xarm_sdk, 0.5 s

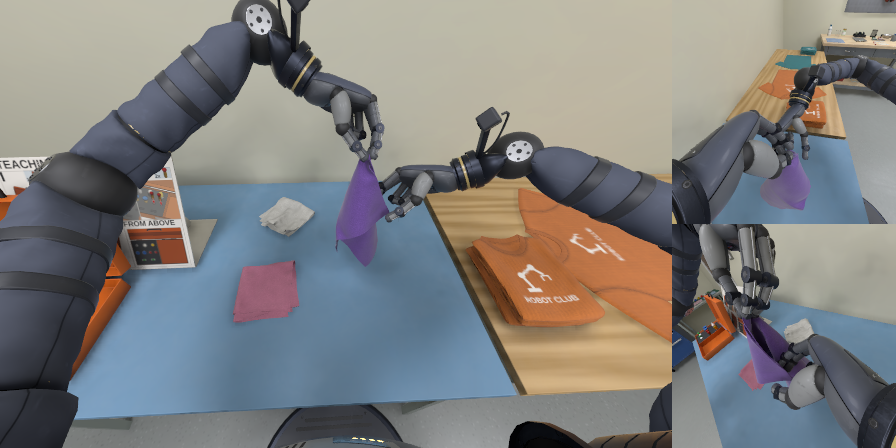R 446 -114 242, -45 69 -57, 87 48 -10, 25, tips 15 28 124, 23 68 125, 6 68 125, -10 40 66, -21 39 59. L 471 -72 348, -53 -26 -81, -44 90 0, 0, tips 16 -42 122, 23 -55 124, 6 -54 124, -10 -43 56, -22 -42 51. Base. Head -3 46. Camera 131 -4 535, 70 -4 -72, -5 -100 0
right.set_servo_cartesian([446.2, -114.1, 242.3, -169.9, -54.4, 110.6])
right.set_gripper_position(222)
right.move_thumb(15.2, 28.0, 124.0)
right.move_index(23.5, 67.6, 125.5)
right.move_middle(6.2, 68.5, 125.1)
right.move_ring(-9.8, 40.1, 65.6)
right.move_little(-21.5, 39.0, 59.0)
left.set_servo_cartesian([471.4, -71.8, 348.3, -179.8, -36.1, -153.8])
left.set_gripper_position(0)
left.move_thumb(16.0, -42.1, 122.0)
left.move_index(23.2, -54.8, 124.4)
left.move_middle(6.1, -53.8, 124.0)
left.move_ring(-9.8, -42.8, 56.1)
left.move_little(-21.8, -41.8, 51.0)
base.move(0.0, 0.0, 0.0)
head.move(-2.9, 45.8)

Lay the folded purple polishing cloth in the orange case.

right.set_servo_cartesian([446.2, -114.1, 242.4, -169.9, -54.4, 110.6])
right.set_gripper_position(112)
right.move_thumb(15.2, 33.1, 124.4)
right.move_index(23.4, 60.4, 125.0)
right.move_middle(6.2, 62.5, 124.6)
right.move_ring(-10.3, 40.2, 66.3)
right.move_little(-20.9, 39.2, 59.0)
left.set_servo_cartesian([471.4, -71.8, 348.4, -179.8, -36.1, -153.8])
left.move_thumb(16.8, -49.6, 119.1)
left.move_index(22.3, -51.0, 123.1)
left.move_middle(5.9, -50.2, 122.4)
left.move_ring(-9.9, -43.0, 55.9)
left.move_little(-21.2, -41.5, 51.0)
